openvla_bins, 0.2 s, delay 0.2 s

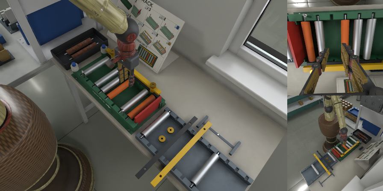R -73 -69 937, -6 54 84, -71 -62 34, 35. Camera 1694, 6 -55 -84

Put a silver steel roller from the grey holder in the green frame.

152 152 114 128 128 128 67
